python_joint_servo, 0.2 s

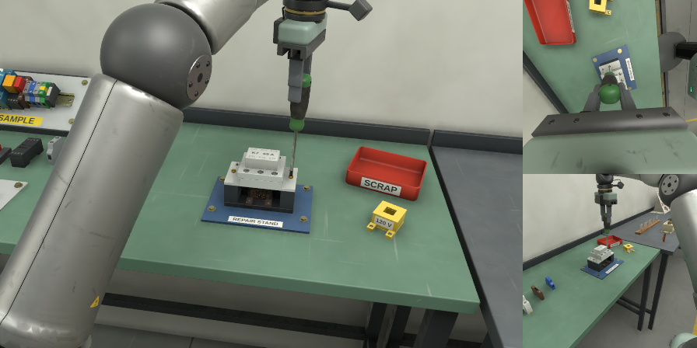R joints 33 32 17 54 -9 95 -95, 574 -236 239, 0 -1 -100, -97 24 0, 31. Torso joints 416. Camera -161 -262 535, 84 9 -54, 14 -99 4
arm.servo_j([0.573, 0.554, 0.305, 0.942, -0.165, 1.664, -1.657])
arm.gripper.move(0.031)
torso.move(0.416)

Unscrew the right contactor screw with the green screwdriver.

arm.servo_j([0.561, 0.552, 0.281, 0.930, -0.144, 1.672, -1.535])
arm.gripper.move(0.022)
